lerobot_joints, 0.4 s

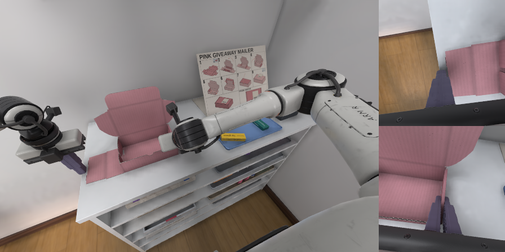R joints 89 36 -103 122 -140 78 -86, 518 -115 32, 65 1 -76, 2 -100 0, 6. L joints 107 37 -120 90 -80 68 -130, 528 218 13, 8 1 -100, 2 -100 0, 0. Torso joints 275. Base. Head -22 42. Camera 147 -31 450, 69 -28 -67, -37 -93 0
{"right_j1.pos": 89.0, "right_j2.pos": 36.5, "right_j3.pos": -103.4, "right_j4.pos": 121.8, "right_j5.pos": -139.9, "right_j6.pos": 78.1, "right_j7.pos": -85.9, "right_grip.pos": 5, "left_j1.pos": 107.1, "left_j2.pos": 36.7, "left_j3.pos": -120.4, "left_j4.pos": 90.3, "left_j5.pos": -79.7, "left_j6.pos": 67.6, "left_j7.pos": -129.8, "left_grip.pos": 0, "t1.pos": 274.6, "forward.pos": 0.0, "left.pos": 0.0, "turn_left.pos": 0.0, "pan.pos": -22.0, "tilt.pos": 42.1}

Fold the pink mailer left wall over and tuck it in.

{"right_j1.pos": 88.5, "right_j2.pos": 36.4, "right_j3.pos": -103.8, "right_j4.pos": 121.2, "right_j5.pos": -139.9, "right_j6.pos": 77.7, "right_j7.pos": -86.1, "right_grip.pos": 2, "left_j1.pos": 106.6, "left_j2.pos": 35.1, "left_j3.pos": -120.0, "left_j4.pos": 89.9, "left_j5.pos": -79.6, "left_j6.pos": 67.4, "left_j7.pos": -128.3, "left_grip.pos": 0, "t1.pos": 274.1, "forward.pos": 0.0, "left.pos": 0.1, "turn_left.pos": 0.0, "pan.pos": -22.0, "tilt.pos": 42.1}
